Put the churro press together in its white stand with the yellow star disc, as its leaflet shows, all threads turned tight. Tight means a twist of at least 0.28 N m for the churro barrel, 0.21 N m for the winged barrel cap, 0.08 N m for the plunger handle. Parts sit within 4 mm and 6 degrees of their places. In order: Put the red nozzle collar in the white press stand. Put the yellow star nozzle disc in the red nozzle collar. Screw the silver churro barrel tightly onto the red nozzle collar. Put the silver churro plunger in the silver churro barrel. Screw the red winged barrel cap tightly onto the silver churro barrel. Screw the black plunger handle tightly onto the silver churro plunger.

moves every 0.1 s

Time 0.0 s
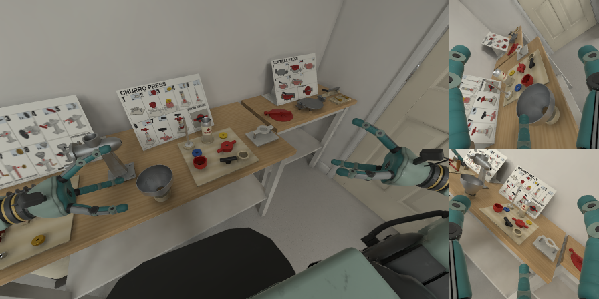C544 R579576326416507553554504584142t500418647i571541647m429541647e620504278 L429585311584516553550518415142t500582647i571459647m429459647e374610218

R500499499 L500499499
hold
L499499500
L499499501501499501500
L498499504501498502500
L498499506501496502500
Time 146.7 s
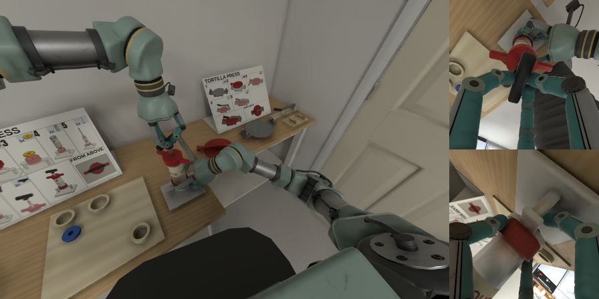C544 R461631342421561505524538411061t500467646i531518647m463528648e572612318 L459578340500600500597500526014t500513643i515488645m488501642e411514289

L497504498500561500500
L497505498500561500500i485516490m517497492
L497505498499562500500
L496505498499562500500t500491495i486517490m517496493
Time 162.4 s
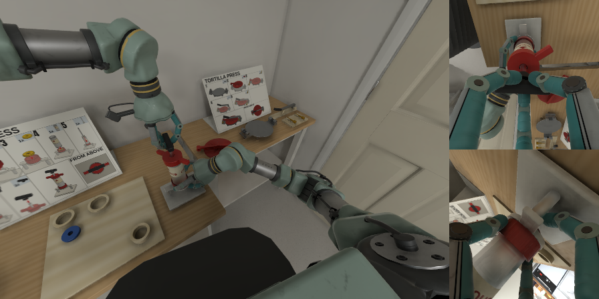C544 R461630342421561505524538411061t500467646i531518647m463528648e572612318 L456579340501600500418500557017t500515645i513495643m482490645e410512287

L499503500500559501500i485500493
L500503501500559501500
L500503501500559501500i485500493
L500503501500560501500
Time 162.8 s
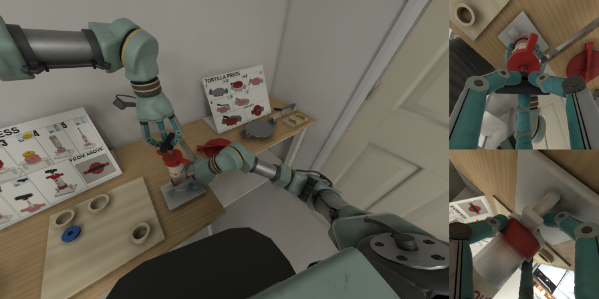C544 R461630342421561505524538411061t500467646i531518647m463528648e572612318 L457579341501600500469500595017t500515644i513494643m482490645e410513287

L500503500500560501500i485499494m520514488
L500503500500560501500
L501503500500559501500
L501503500500559500500i486507492m521511489
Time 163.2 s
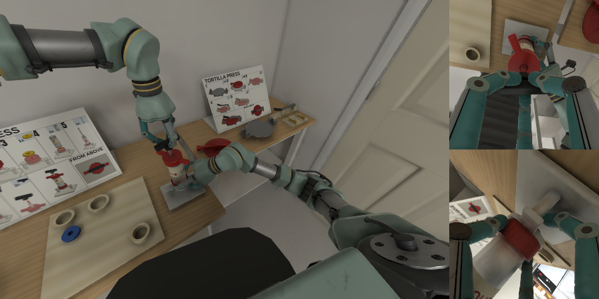C544 R461630342421561505524538411061t500467646i531518647m463528648e572612318 L457579342500600500533500594017t500515644i512494643m481490646e411513288

L501504500501559500500
L501504500501559500500
L502503499501559500500
L502504499501560500500
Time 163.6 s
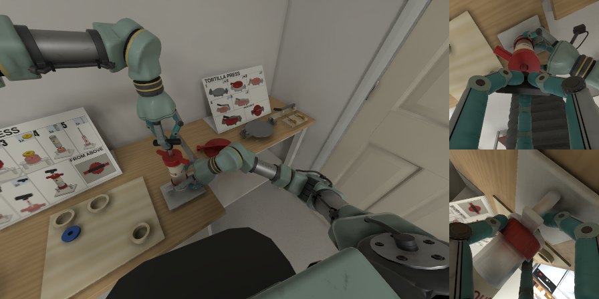C544 R461630342421561505524538411061t500467646i531518647m463528648e572612318 L458579342501600499583500556016t500515644i512498643m481491645e412513288

L502504498501560500500t500489494i486502493
L502504498501560500500
L501504498501559500500
L501505498501559500500
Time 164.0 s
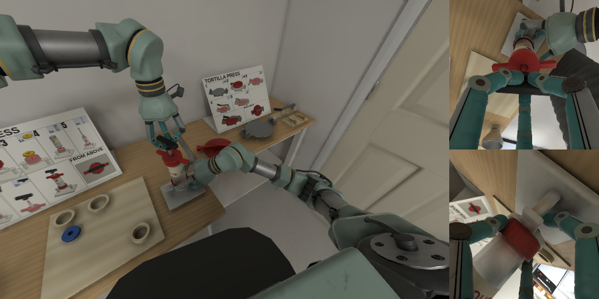C544 R461630342421561505524538411061t500467646i531518647m463528648e572612318 L458579342500600499600500495016t500514644i512498643m481490645e412513289

L501505497501559500500
L501505497501560500500i486500493m520512489
L500505497500560499500
L500505497500559499500
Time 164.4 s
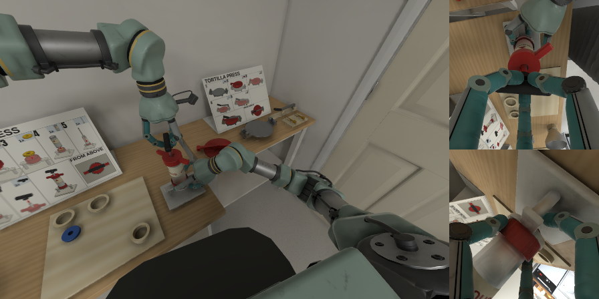C544 R461630342421561505524538411061t500467646i531518647m463528648e572612318 L459579341499600500576500435016t500514644i512498642m482490645e413513289

L499505496500559499500
L499505496500559499500
L498505496500560499500i485499493
L498505497500558499500
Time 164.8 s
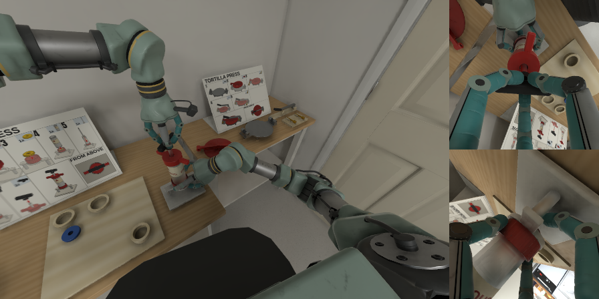C544 R461630342421561505524538411061t500467646i531518647m463528648e572612318 L459579341499600500522500403016t500514644i512497642m482490645e412513289

L498505497500545499500
L499505498500527499500
L499505498499512499500i484498493m519513490
hold
